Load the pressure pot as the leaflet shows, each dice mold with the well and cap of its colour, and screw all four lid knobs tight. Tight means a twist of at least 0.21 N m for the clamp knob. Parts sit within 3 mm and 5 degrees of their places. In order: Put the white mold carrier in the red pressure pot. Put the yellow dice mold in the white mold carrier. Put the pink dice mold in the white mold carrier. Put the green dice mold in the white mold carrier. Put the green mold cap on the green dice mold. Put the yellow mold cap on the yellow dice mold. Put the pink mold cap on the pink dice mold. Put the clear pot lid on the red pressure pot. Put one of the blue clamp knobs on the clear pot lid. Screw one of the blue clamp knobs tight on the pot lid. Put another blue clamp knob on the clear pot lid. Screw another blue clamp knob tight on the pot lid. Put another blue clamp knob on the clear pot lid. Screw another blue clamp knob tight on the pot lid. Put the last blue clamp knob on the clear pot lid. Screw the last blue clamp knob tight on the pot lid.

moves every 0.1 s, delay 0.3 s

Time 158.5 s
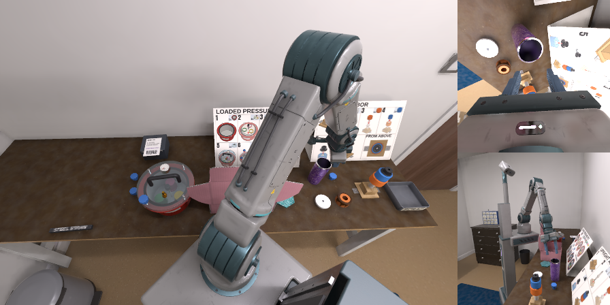C550 R613659371532592521516473595054e541539325 E453550

R520537510494499524500
R515541508496500520500
R510543505497500515500
R505536503498500508500
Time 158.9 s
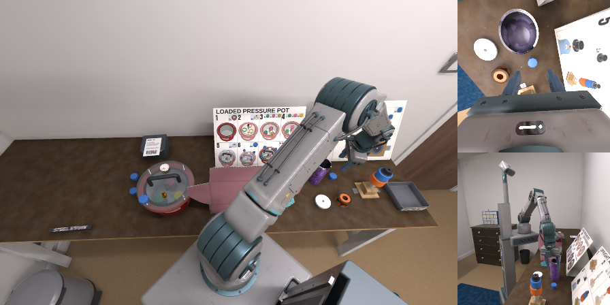C550 R626673375493599510521492597054e564564333 E453550

R503524502500500503500
R501511501
hold
hold
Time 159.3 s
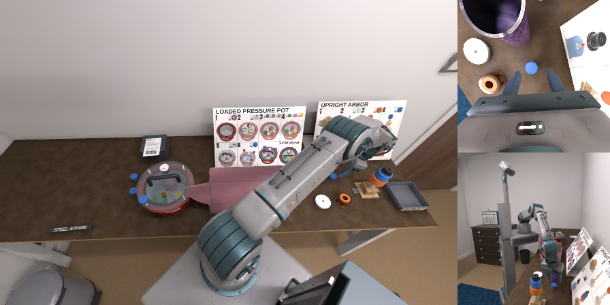C550 R629689376475597505522501598054e577591335 E453550

hold
hold
R500505498
R498511496
R496518496
